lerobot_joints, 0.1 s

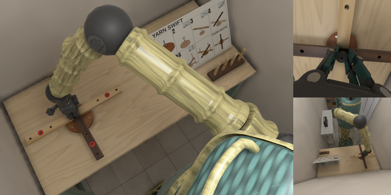R joints 116 -16 22 91 -30 -27 -22, 709 123 926, 1 1 -100, 95 -30 0, 28. Torso joints 834. Base. Camera 164 101 2116, 31 -22 -93, -62 -78 -2
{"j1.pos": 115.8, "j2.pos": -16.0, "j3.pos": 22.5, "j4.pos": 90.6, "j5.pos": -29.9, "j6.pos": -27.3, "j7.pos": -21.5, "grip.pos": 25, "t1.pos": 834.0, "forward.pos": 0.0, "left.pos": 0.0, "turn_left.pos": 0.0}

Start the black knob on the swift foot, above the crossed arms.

{"j1.pos": 117.3, "j2.pos": -19.6, "j3.pos": 19.2, "j4.pos": 90.7, "j5.pos": -20.1, "j6.pos": -26.4, "j7.pos": -3.6, "grip.pos": 0, "t1.pos": 834.0, "forward.pos": -0.1, "left.pos": 0.0, "turn_left.pos": 0.0}
